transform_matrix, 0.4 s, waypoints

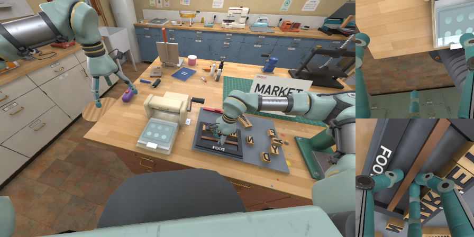R 413 -250 37, 0 0 -100, 95 -32 0, 16, tips 0 -29 146, 9 4 147, -8 4 147. L 531 217 264, 0 0 -100, 0 -100 0, 142, tips 0 82 147, 71 -41 147, -71 -41 147. Base. Camera 105 -7 561, 66 -6 -75, -9 -100 0
right matrix: 0.318 0.948 0.000 0.413 0.948 -0.318 0.001 -0.250 0.001 0.000 -1.000 0.037; gripper: 0.016; thumb: 0.000 -0.029 0.146; index: 0.009 0.004 0.147; middle: -0.008 0.004 0.147
left matrix: 1.000 0.000 -0.002 0.531 0.000 -1.000 0.000 0.217 -0.002 0.000 -1.000 0.264; gripper: 0.142; thumb: 0.000 0.082 0.147; index: 0.071 -0.041 0.147; middle: -0.071 -0.041 0.147
base: 0.000 0.000 0.000

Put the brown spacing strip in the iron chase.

right matrix: 0.339 0.939 -0.056 0.415 0.941 -0.338 0.020 -0.250 0.000 -0.059 -0.998 0.047; gripper: 0.015; thumb: 0.000 -0.028 0.146; middle: -0.008 0.005 0.146
left matrix: 1.000 0.000 -0.001 0.531 0.000 -1.000 0.000 0.217 -0.001 0.000 -1.000 0.264
base: 0.000 0.000 0.001
